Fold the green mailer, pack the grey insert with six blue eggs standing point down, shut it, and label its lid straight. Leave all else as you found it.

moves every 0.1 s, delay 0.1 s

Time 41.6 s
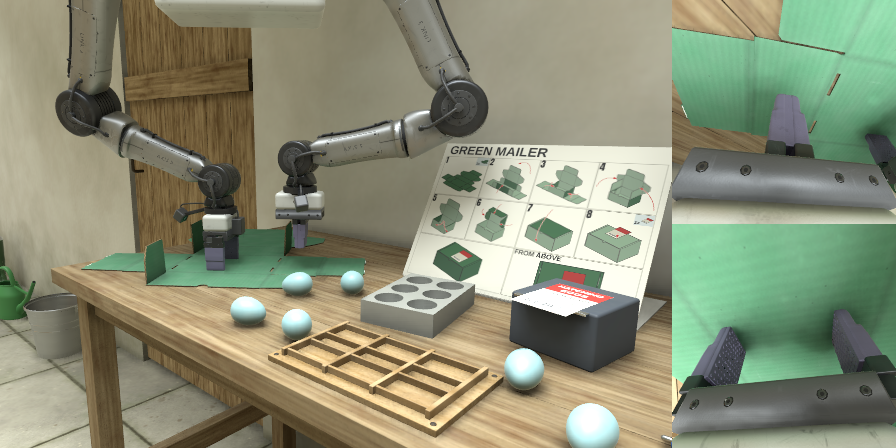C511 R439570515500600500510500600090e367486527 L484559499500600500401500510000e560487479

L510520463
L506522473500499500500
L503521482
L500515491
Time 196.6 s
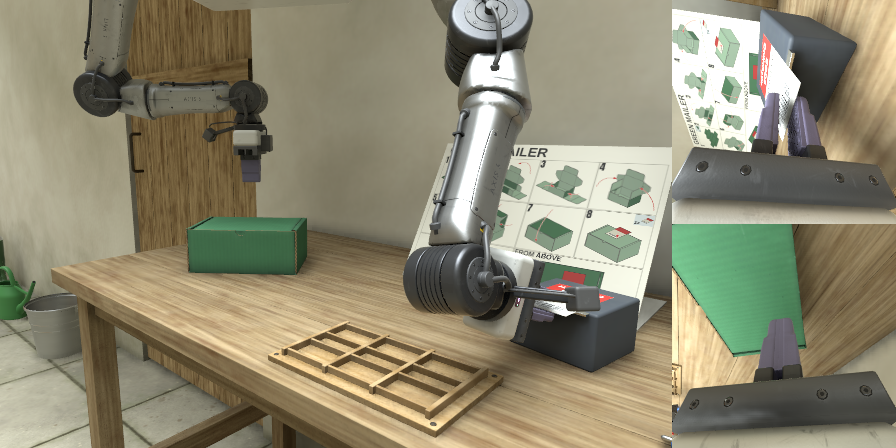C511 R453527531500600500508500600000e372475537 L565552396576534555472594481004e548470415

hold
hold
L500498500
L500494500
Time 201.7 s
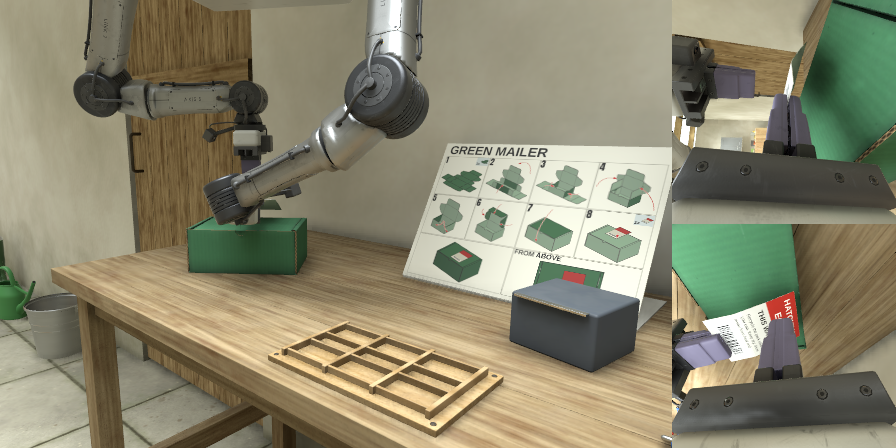C511 R454528531500600500508500600000e372476537 L458535509509513599499599487000e519487438

R507516496 L500514491
R507518496 L500515492
R507518496 L500513494
R507517495500501501500 L500511496
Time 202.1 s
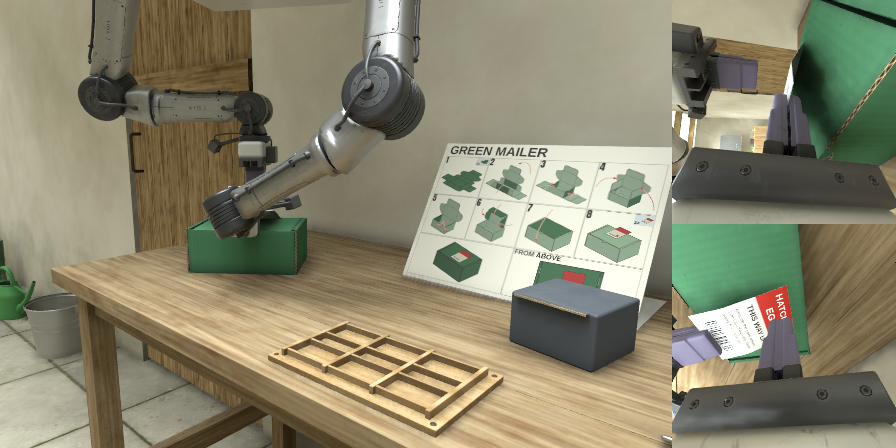C511 R456535529500600500508500600000e376478535 L458541506508513599499599487000e517487439

R508516496 L500510497
R506516497 L500508498
R503515498 L499505499
R501515499 L499503500
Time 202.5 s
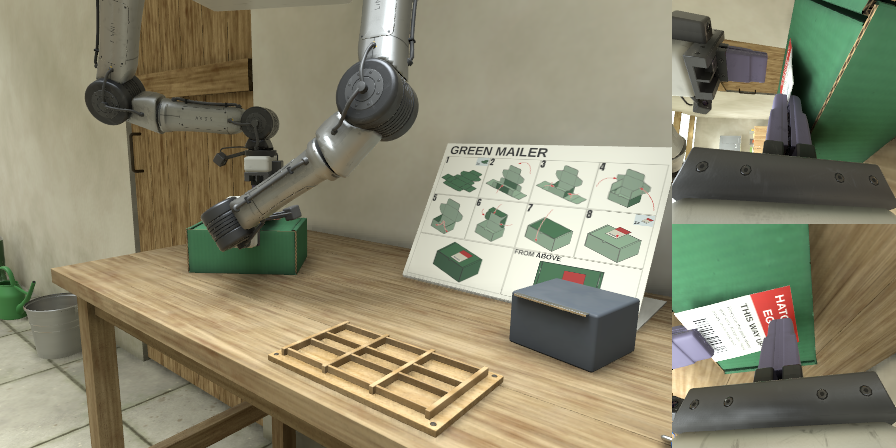C511 R459542527499600500509500600000e380480533 L458544505508513599499599487000e516488441

R500516499
R500513500
R500508500
hold
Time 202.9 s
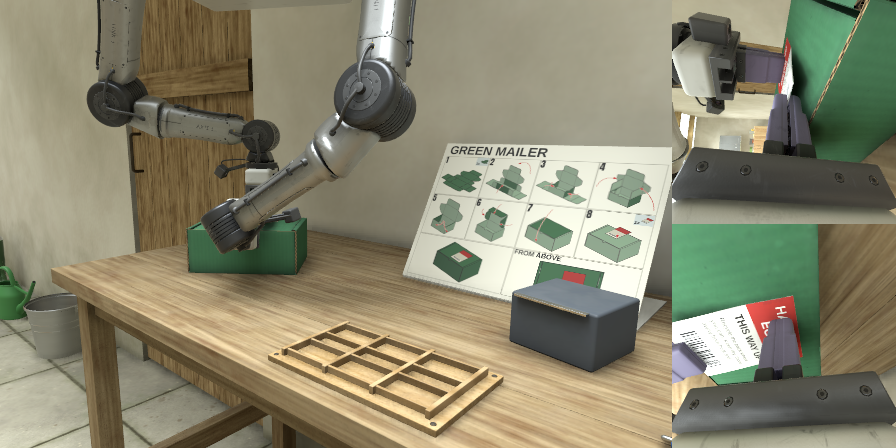C511 R459548527499600500509500600000e381481533 L458545505508513599499599487000e515488441

L500500499500500500510
L500500499500500500509
hold
hold
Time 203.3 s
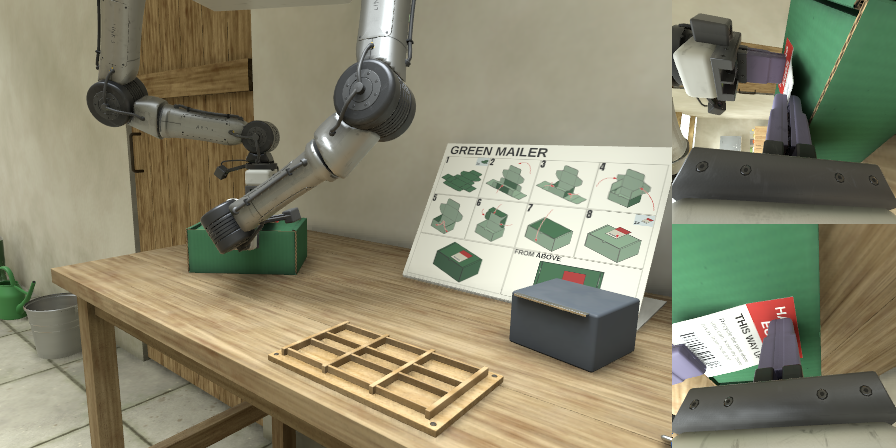C511 R459548527499600500509500600000e381481533 L458545505508513599499599487000e515488441

hold
hold
hold
hold
hold
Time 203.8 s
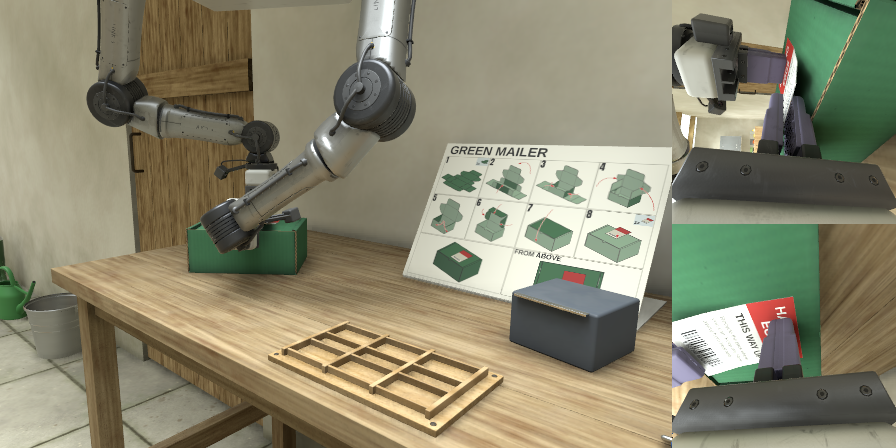C511 R459548527499600500509500600000e381481533 L458545505508513599499599487007e515488441

hold
hold
L500500497
L500500493
R501500500 L499499484
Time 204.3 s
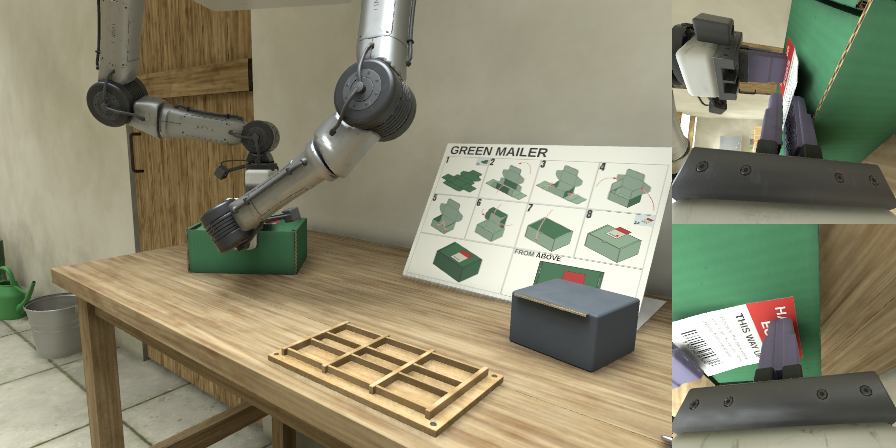C511 R459548527499600500509500600000e381481533 L457544504508513599499599487008e515487441

R500498497 L499499475e498495486
R499495486 L502499470499500500500e500493482
R498494475 L507497472498500500540
R499499476 L521492477494500500540
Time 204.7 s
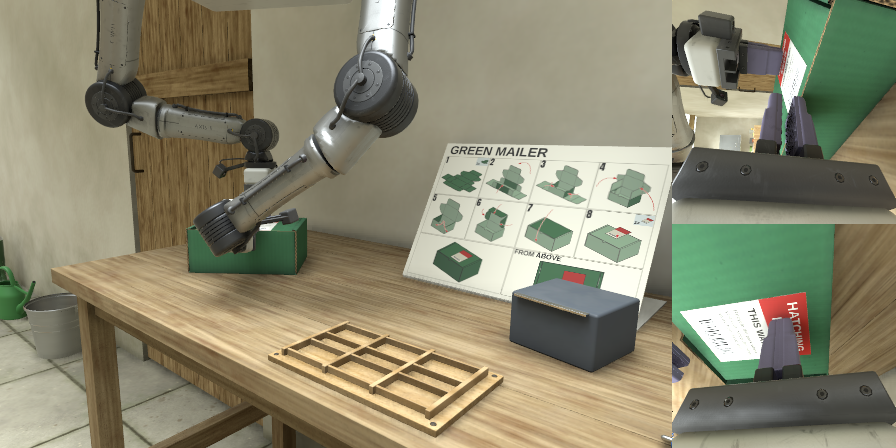C511 R459546520499600500509500600000e380482530 L459543491508516598499599484009e517485434

R499505482 L536489483490501501540
R500507491 L545487487488500501540
R500505497 L546485487488500501537e550479473
R500499498 L546485487488500501500e547476475
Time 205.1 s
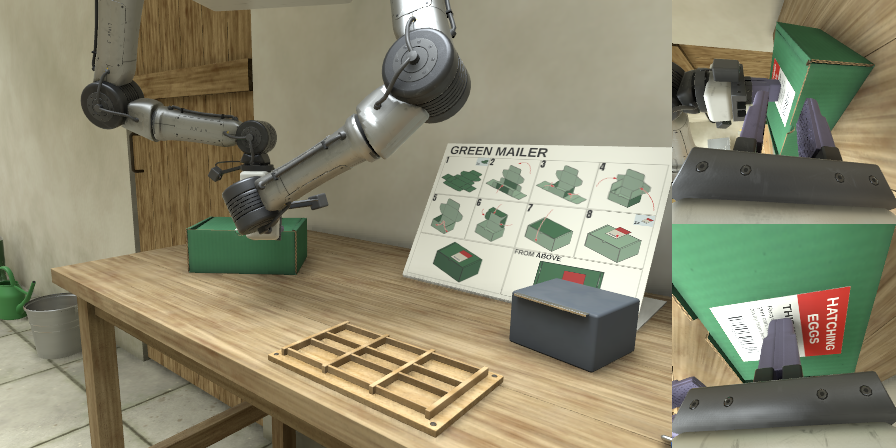C511 R458548517499600500509500600000e380483528 L476538486508532595497595469041e537478422

R500494494e498501494 L544486487488501501500e544475480
R499494483 L537488490490501501500e537478487
R497497474 L526491493493500501500e526484492
R497502477 L514496496
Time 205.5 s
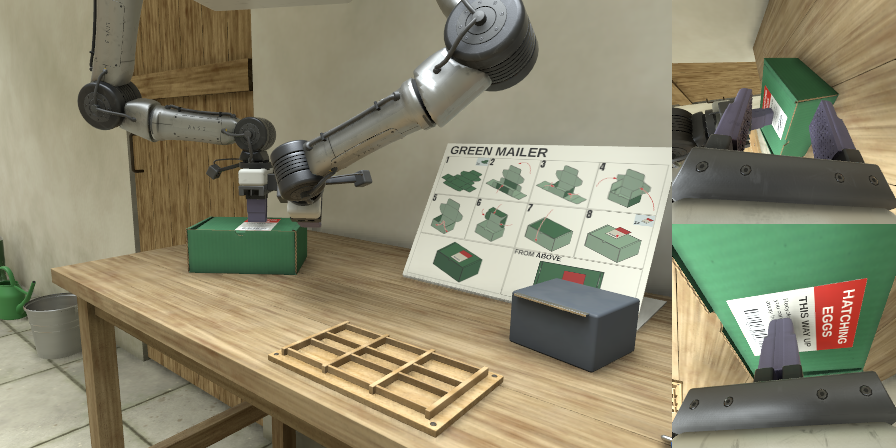C511 R458546510499600500509500600000e379484524 L491533481507546589496589454060e553468415

R498507487
R499507496 L500500501
hold
R499495500
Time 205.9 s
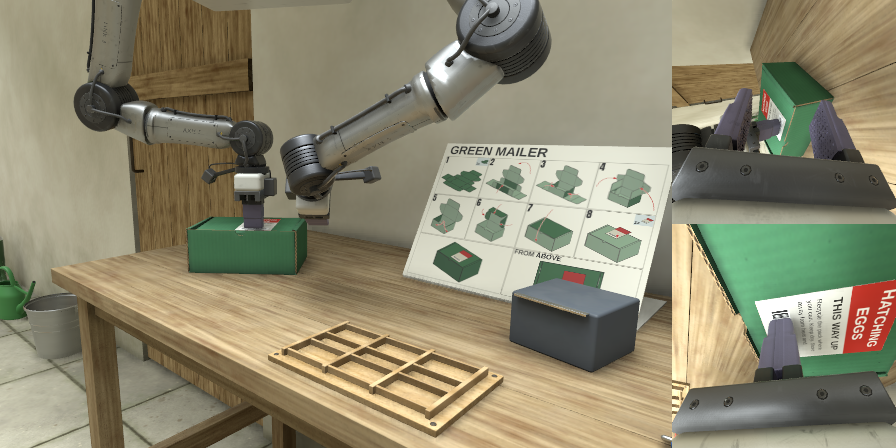C511 R457548506499600500509500600000e379484521 L493532481507546588496589454060e554468415

R497486501500500500540
R489480503501500500540
R482477504500500500540
R476475505500500500540
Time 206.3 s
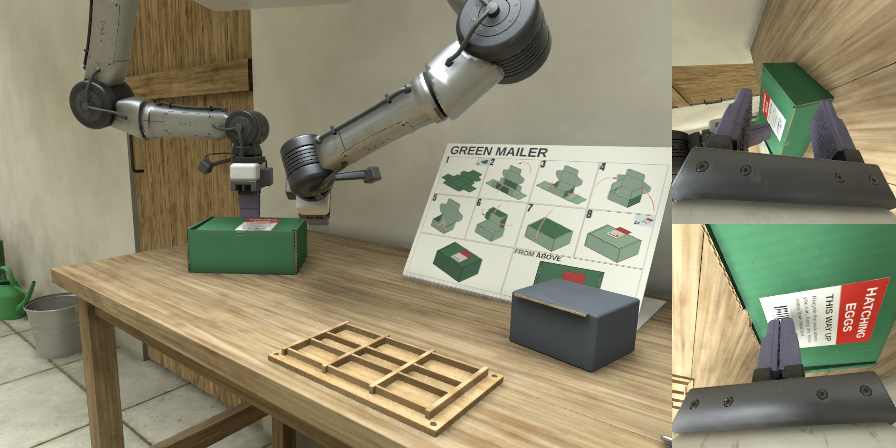C511 R453540507499600500509500600009e374482523 L493532481507546588496589454060e554468415

R475475506500500500540
R474476506500500500540
R475477506500500500533
R479480506
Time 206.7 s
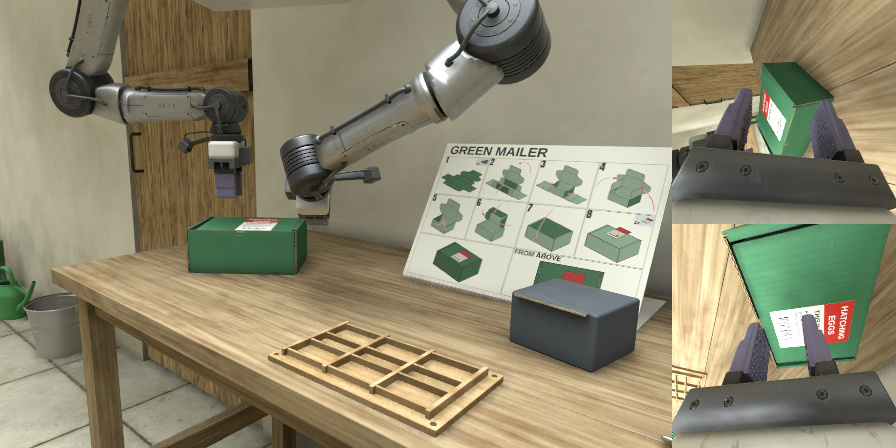C511 R441528510500600500509500600050e362475526 L493533481507546588496589454060e554468415

R485486504
R492493502
hold
hold
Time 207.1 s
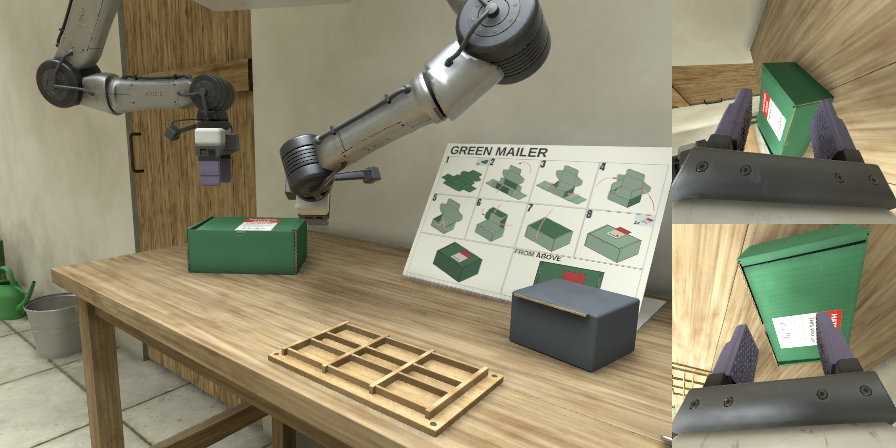C511 R438526511500600500509500600060e358472527 L493533481507546588496589454060e554468415

hold
hold
hold
hold
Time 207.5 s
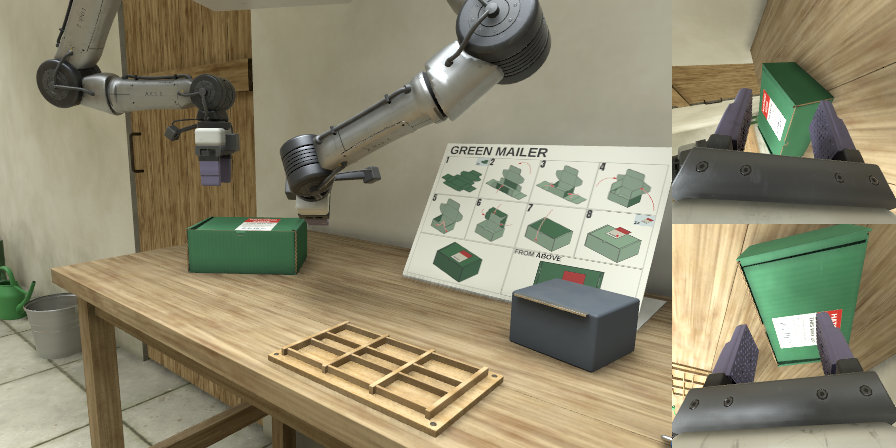C511 R438526511500600500509500600060e358472527 L493533481507546588496589454060e554468415

hold
hold
hold
hold
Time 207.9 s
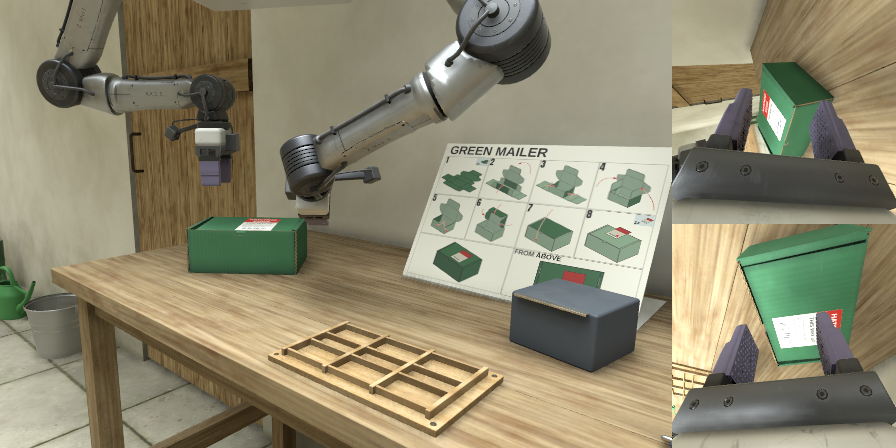C511 R438526511500600500509500600060e358472527 L493533481507546588496589454060e554468415

done
